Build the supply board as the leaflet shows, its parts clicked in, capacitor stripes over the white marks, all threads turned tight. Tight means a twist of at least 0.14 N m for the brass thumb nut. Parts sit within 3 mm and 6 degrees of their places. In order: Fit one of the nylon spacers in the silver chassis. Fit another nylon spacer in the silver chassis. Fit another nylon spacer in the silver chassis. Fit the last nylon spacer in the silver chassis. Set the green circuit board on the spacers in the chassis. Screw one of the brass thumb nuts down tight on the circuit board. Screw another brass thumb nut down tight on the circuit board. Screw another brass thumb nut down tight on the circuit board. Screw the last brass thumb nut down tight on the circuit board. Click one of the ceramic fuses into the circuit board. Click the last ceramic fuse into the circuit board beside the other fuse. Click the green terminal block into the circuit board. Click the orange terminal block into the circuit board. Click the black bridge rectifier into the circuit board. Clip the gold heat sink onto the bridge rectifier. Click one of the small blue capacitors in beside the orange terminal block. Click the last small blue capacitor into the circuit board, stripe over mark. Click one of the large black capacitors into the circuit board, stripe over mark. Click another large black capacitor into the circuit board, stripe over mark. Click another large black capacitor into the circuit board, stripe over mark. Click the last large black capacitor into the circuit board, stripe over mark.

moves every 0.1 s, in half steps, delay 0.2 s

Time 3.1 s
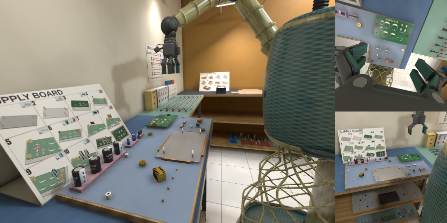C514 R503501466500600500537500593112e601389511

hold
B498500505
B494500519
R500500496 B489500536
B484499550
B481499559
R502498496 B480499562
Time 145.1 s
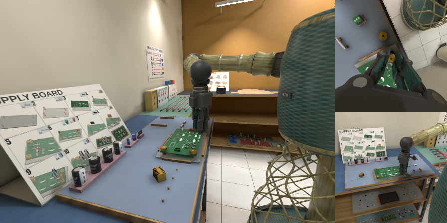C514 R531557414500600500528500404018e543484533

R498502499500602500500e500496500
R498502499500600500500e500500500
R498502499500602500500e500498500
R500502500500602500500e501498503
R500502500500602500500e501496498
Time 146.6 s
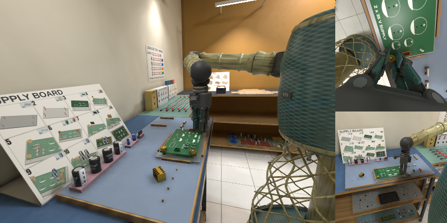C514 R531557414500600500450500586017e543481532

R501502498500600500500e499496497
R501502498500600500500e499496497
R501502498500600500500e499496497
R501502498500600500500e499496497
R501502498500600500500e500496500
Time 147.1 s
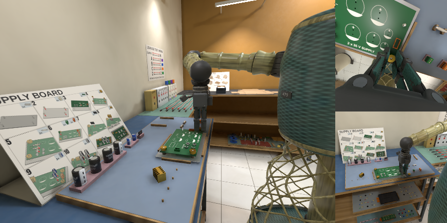C514 R531557414500600500543500590017e543479532

R501502498500594500500
R501502498500584500510e499496497
R501502498500536500500
R501500498500474500500
R501500498500432500500e499506502
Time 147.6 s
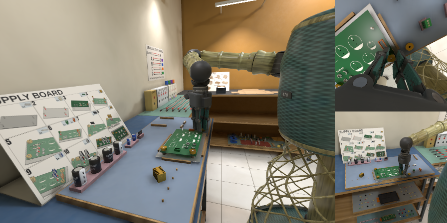C514 R531557414500600500592500539028e543478531

R501500498500410500500e500512504
R500500500500400500500e500508500
R500500500500400500500e500506500
R500500500500400500500e500506500
R500498500500400500500e501506503
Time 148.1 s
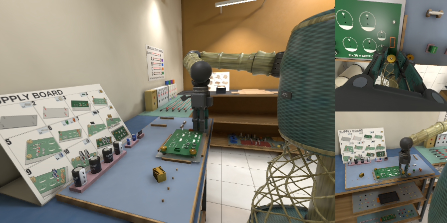C514 R531557414499600500543500590028e543479531

R500498500500400500500
R500500500500400500500e500504500
R500500500500398500500e500508500
R500500500500398500500e500506500
R500500500500400500500e499506497
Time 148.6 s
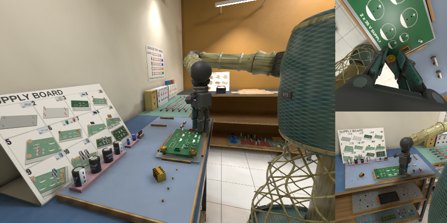C514 R531557414500600500451500587028e543480532

R500500500502400501500e498508499
R500500500500400500500
R500500500500400500500e500504500
R498500499500400500500e499510502
R498500499500398500500e500508500
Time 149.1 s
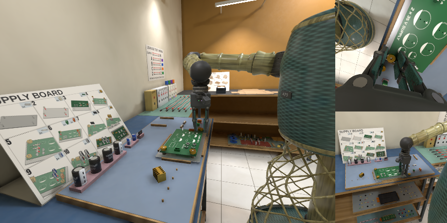C514 R531557414499600500400499500028e543482532

R500500500500400500500e501502503
R501500498500400500500e499504497
R501500498500400500500e499502497
R500500500500400500500e500504500
R500498500500400500500e499506497
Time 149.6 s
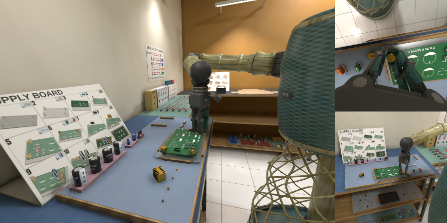C514 R531557414500600500436500423027e543483532

R500500500500400500500e500504500
R501500498500400500500e499504497
R500500500500400500500e500504500
R500500500500398500500e500504500
R500500500500398500500e500504500
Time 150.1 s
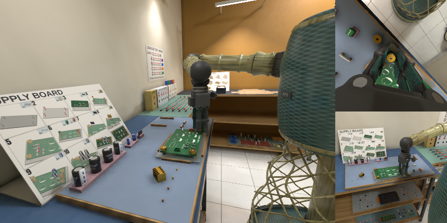C514 R530557414500600500535500406028e543484533

R501500498500408500485e499504497
R501500498500426500500
R502500501500450500500e501500498
R500498500500476500500
hold
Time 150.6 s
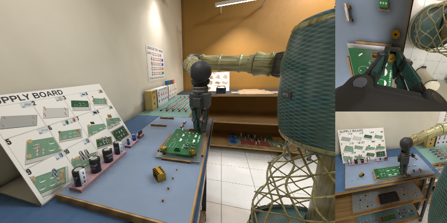C514 R531557414499600500589500454018e543485533

hold
hold
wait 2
R500498500500534500500e500502500
R500498500500570500500
R500498500500588500500e500496500
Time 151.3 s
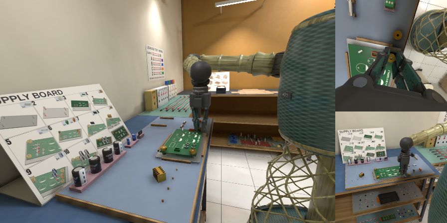C514 R531557414500600500587500450017e543485533

R500498500500596500500e501500503
R500498500500600500500e501498503
R500498500500602500500e500494496
R500498500500602500500e500492496
R500498500500604500500e501496503
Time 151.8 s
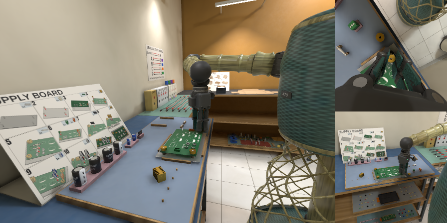C514 R531557414500600500514500401017e543484533

R500498500500602500500e500498500
R500498500500602500500e500494496
R500498500500602500500e500494496
R500498500500604500500e501496503
R500498500500602500500e500496500
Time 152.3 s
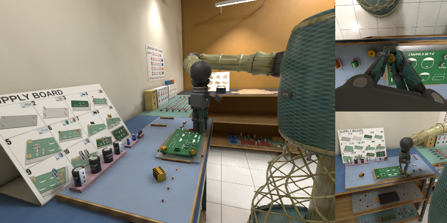C514 R531557414499600500425499434017e543483532

R500498500500602500500e500494496
R500498500500602500500e500494496
R500498500500600500500e501496503
R500498500500598500500e500494500
R500498500500596500500e500496500
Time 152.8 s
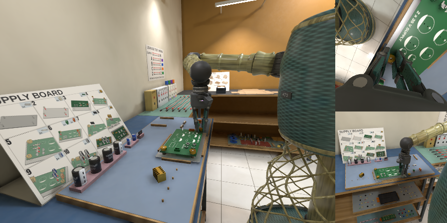C514 R531557414499600500401499516017e543482532

R500498500500598500500
R500498500500598500500e500494496
R501498498500598500500e500498500
R501498498500598500500e500496500
R501498498500598500500e500492500
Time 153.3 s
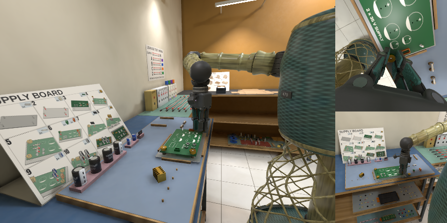C514 R531557414499600500462500592017e543481532

R501498498500598500500e500494500
R501498498500598500500e500494500
R501498498500598500500e500494500
R501498498500600500500e500494500
R501498498500598500500e500494500
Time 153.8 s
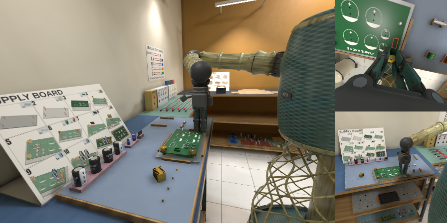C514 R531558414499600500544500590017e543479532

R501498498498588499500
R501498498498558499510e502496501
R501498498500500500500
R501498498500448500500e500506504
R502500501500418500500e500510500
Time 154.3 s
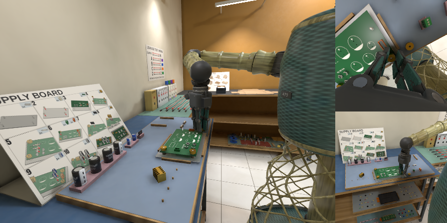C514 R531557413499600500590501543028e543477531

R502502501500404500500e500508500
R500500500500400500500e500508500
R500498500500400500500e501508503
R500500500500400500500e500506500
R500500500500398500500e500504500
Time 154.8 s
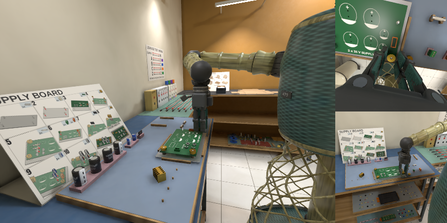C514 R531557414499600500524501597027e543480532

R498498499500400500500e500504500
R500498500502400501500e499506502
R500500500502400501500
R500502500500400500500e500504500
R500500500500398500500e501510503
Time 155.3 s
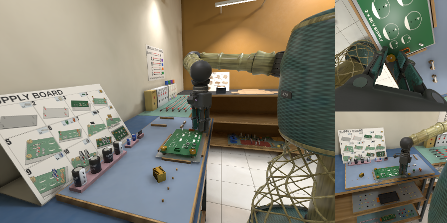C514 R531557414499600500434500575027e543480532

R499500502500400500500e501508503
R500500500500400500500e500506500
R501500498500398500500e499506497
R500500500502400501500e499504502
R498498499500402500500e499502497
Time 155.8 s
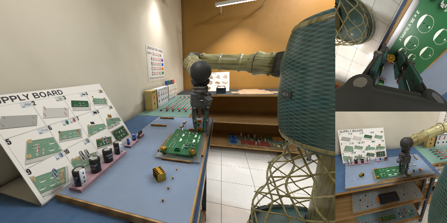C514 R531557414500600500401500487027e543483533

R499498497500400500500e499502497
R501500498500400500500e499504497
R500500500500400500500e500504500
R500500500500400500500e500504500
R500500500500400500500e500504500
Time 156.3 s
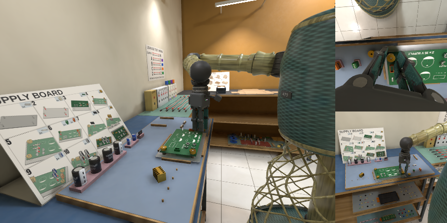C514 R530557414500600500454500411027e543483532

R500500500500400500500e500506500
R500500500500400500500e500504500
R501500498500400500500e499504497
R501500498500400500500e499504497
R502500501500402500486e501504503
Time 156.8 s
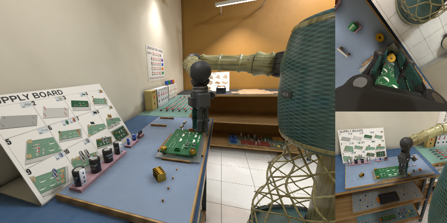C514 R530557414500600500547500412027e543484533

R502498501500418500500
R500500500500440500500e501502503
R500500500500468500500
R500500500500490500500
R500500500500498500495
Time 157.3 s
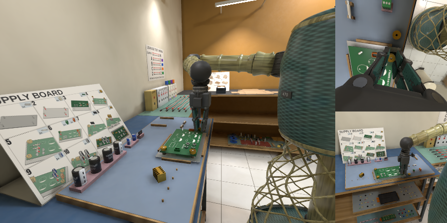C514 R531557414500600500591500458018e543485533

hold
hold
R500500500500534500500e500500500
R500500500500570500500e500500500
R498500499500588500500e499498497
R498500499500596500500e499498497
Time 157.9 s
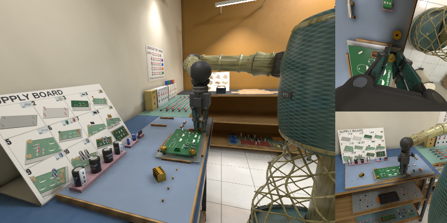C514 R531557414500600499587500451017e543485533

R498500499500600500500e500496500
R498500499500602500500e500498500
R498500499500602500500e500498500
R498500499500604500500e500494496
R500500500502604501500e499492497
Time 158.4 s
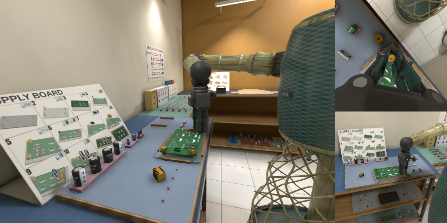C514 R531557414500600500514500401017e543484533

R500500500502602501500e498496495
R500500500500602500500e501496503
R500500500500602500500e501496503
R500500500500602500500e500494496
R500500500500600500500e500494496
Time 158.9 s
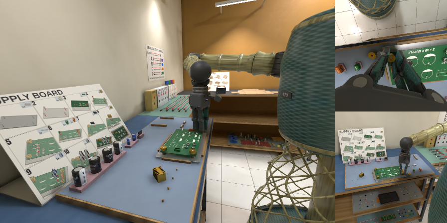C514 R531557414500600500425500434017e543483533

R500500500500602500500e501496503
R500500500500600500500e500494496
R500500500500598500500e500494496
R500500500500596500500e500498500
R500500500500598500500e500498500
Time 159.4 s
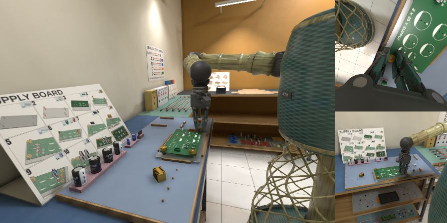C514 R531557414500600499406500533017e543481532

R501500498500598500500e499496497
R501500498500598500500e500494500
R501500498500598500500e500494500
R501500498500598500500e500496500
R501500498500598500500e499496497
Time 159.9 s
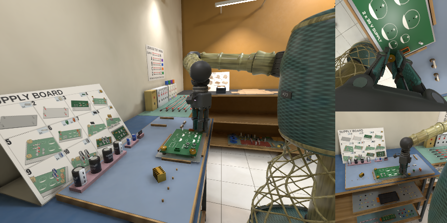C514 R531557414500600500462500593017e543480532

R501500498500598500500e499496497
R501500498500598500500e500494500
R501500498500598500500e500494500
R501500498500598500500e500494500
R502500496500590500500e499494497
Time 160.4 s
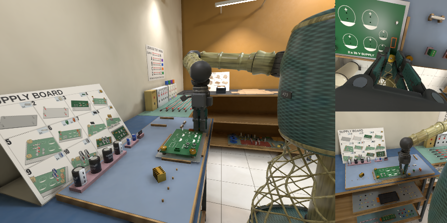C514 R531557414500600500561500579017e543479532

R502498496500560500510
R501498498500498500500e500502500
R501500498500446500500e500508504
R502502501498418499500
R502500501500404500500e501504503
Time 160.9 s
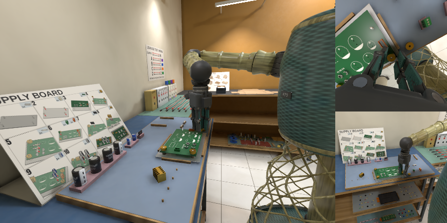C514 R531557413500600500587500549028e543478531

R500498500500400500500e500510504
R498500499500398500500e500508504
R498500499500400500500e500506504
R500500500500398500500e500506500
R500498500500400500500e500504500
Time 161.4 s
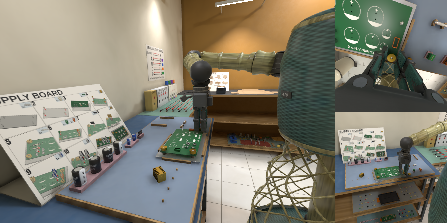C514 R531557414500600500524500597028e543480532

R500500500502400501500e499504502
R500500500502400501500e499504502
R500500500500400500500e501504503
R500500500500400500500e501504503
R500500500500400500500e500506500
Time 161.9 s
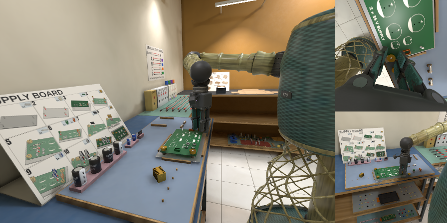C514 R531557414499600500426500568028e543481532

R500500500500400500500e500506500
R500500500500400500500e500504500
R500500500500400500500e500504500
R498500499500400500500e499504497
R499498497500400500500e499504502
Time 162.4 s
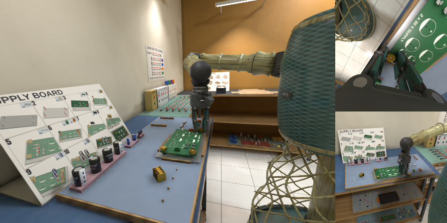C514 R531557414500600500403500478028e543483533

R501498498500398500500e499502497
R500500500500400500500e500504500
R500500500500400500500e500506500
R500500500500400500500e500504500
R501500498500400500500e499504497
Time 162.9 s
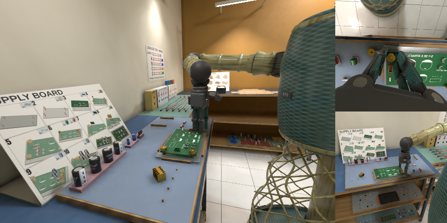C514 R530557414500600500463500407028e543484533

R501500498500400500500e499506502
R500500500500400500500e500504500
R500500500500400500500e500502500
R502500501500400500485e501504503
R500500500500418500500
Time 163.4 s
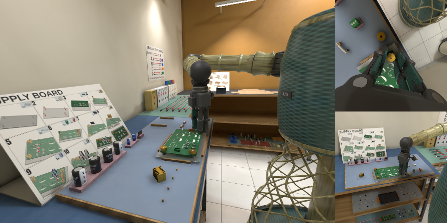C514 R530557414500600500546500411028e543484533

R501500498500440500500e499502497
R500500500500468500500
R500500500500488500500
hold
hold
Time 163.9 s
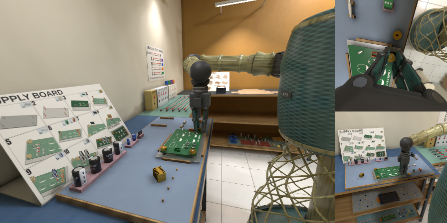C514 R531557414500600500592500460018e543485533

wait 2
R500500500500534500500e500502500
R500500500500570500500
R498500499500588500500e500496500
R498500499500596500500e500500500
R498500499500602500500e500500500
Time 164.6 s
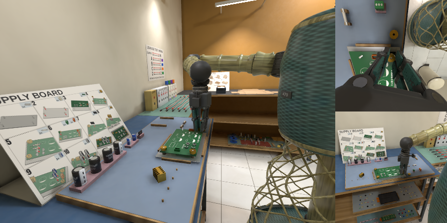C514 R531557414500600500573500431018e543484533

R498500499500602500500e501498503
R498500499502602501500e498496499
R500500500502602501500e499494497
R500500500500604500500e501494498
R500500500500602500500e501494498
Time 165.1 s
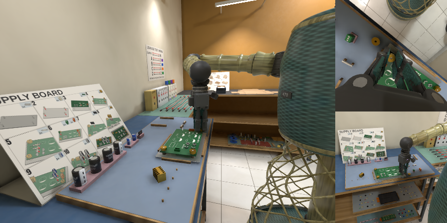C514 R531557414500600500484500401018e543484533

R500500500502602501500e499494497
R500498500502602501500e499500502
R500498500500600500500
R500498500499602502500e501492498
R500498500500602500500e501496498
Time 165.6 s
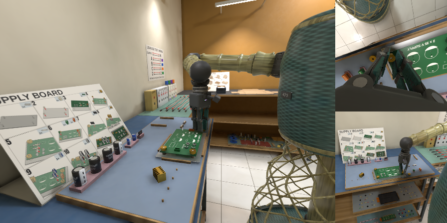C514 R531557414500600500414500450018e543483532

R500498500500600500500e500496496
R500498500500600500500e500492496
R500498500500598500500e500492496
R501498498500598500500e499496497
R501498498500596500500e499498497
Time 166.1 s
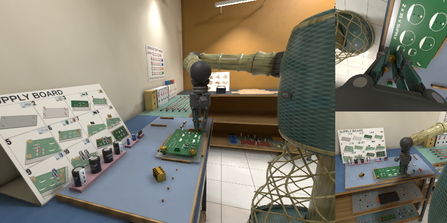C514 R531557414500600500409500542018e543482532

R501498498500596500500e500496500
R501498498500598500500e500494496
R503498499500598500500e500494496
R503498499500598500500e500492496
R503498499500596500500e500492496
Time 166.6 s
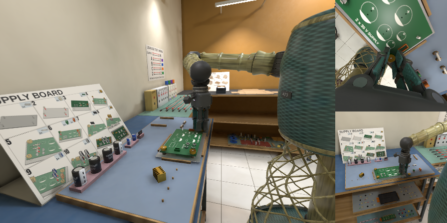C514 R531557414500600500490500599018e543480532

R501498498500598500500e499496497
R502498496500600500500e498496495
R502498496500598500500e499494497
R502498496500588500500
R502498496500558500510e499498502
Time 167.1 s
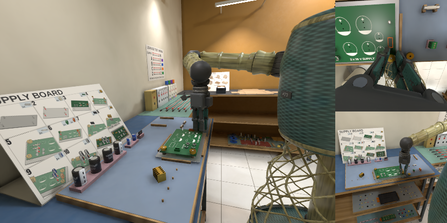C514 R531557414500600500575500567018e543479531

R502498496500500500509
R501500498500448500500e500506504
R502502501500416500500
R502500501500404500500e502506505
R500500500500400500500e501510507
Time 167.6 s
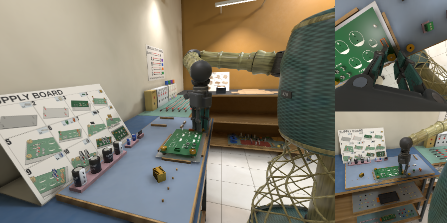C514 R531557413500600500584500555027e542478531

R500500500500400500500e500508500
R498498499500400500500e500504500
R500500500500398500500e501508503
R500500500500400500500e501504503
R500500500500400500500e500504500
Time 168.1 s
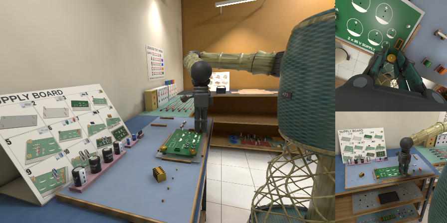C514 R531557414499600500495500600027e543480532

R500498500502400501500e499506502
R500500500502400501500
R500500500501400498500e499504497
R500500500501398498500e500508504
R500500500500398500500e500508500
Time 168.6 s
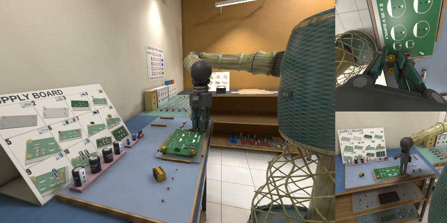C514 R531557414499600500415499553027e543481532

R498500499500400500500e499506502
R498500499500400500500
R498498499500400500500e500502500
R501500498500400500500e500508504
R500500500500400500500e500504500
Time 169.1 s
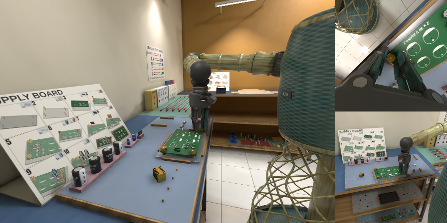C514 R530557414500600500409500459027e543483532

R500498500500400500500e500504500
R501500498500400500500e499506497
R501500498500400500500e499506502
R500500500500400500500
R500500500500400500500e501504503
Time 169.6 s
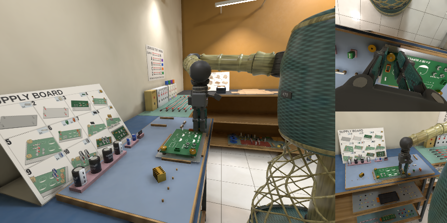C514 R530557414500600500481500402027e543484532

R503500499500400500500e500510500
R502500501500400500500e501506503
R500500500500402500482e501502503
R501500498500418500500
R501500498500440500500e499502497
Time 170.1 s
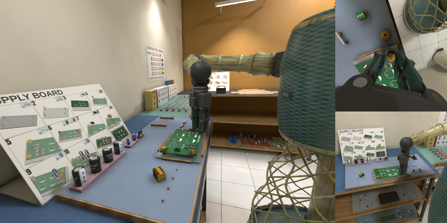C514 R531557414499600500563500422027e543485533

R500498500500466500500
hold
hold
hold
hold
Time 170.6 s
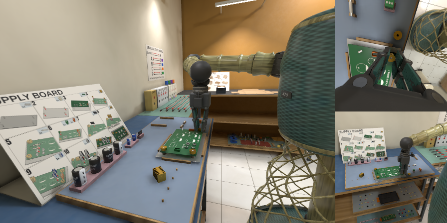C514 R531557414499600500592500460017e543485533

R500498500500534500500e500502500
R500498500500568500500
R498498499500586500500e500496500
R498498499500596500500e500498500
R498498499500600500500e500496500
R498498499500600500500e500496500
